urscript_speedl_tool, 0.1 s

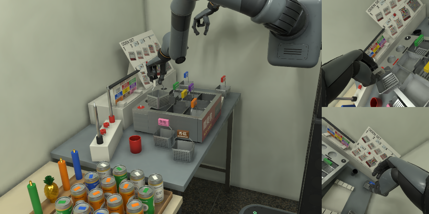R 208 327 1739, 1 100 1, -91 0 42, 27, tips 17 25 124, 25 68 124, 6 68 125, -13 40 66. L -37 461 1343, -3 100 1, 74 3 -68, 8, tips 16 -34 123, 25 -59 124, 6 -59 124, -13 -42 57. Base. Camera 741, -2 40 91, 100 5 0

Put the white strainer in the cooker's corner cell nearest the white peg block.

speedl(in_tool([0.000, 0.000, 0.000, 0.00, 0.00, 0.00]), a=5) # right
rq_move(183) # right
set_thumb([0.000, 0.000, 0.000]) # right
set_index([0.000, 0.000, 0.000]) # right
set_middle([0.000, 0.000, 0.000]) # right
set_ring([0.000, 0.000, 0.000]) # right
speedl(in_tool([0.110, -0.062, 0.007, 0.02, -0.01, -0.85]), a=5) # left
rq_move(255) # left
set_thumb([0.000, 0.000, 0.000]) # left
set_index([0.000, 0.000, 0.000]) # left
set_middle([0.000, 0.000, 0.000]) # left
set_ring([0.000, 0.000, 0.000]) # left
set_base([0.000, 0.000, 0.00])
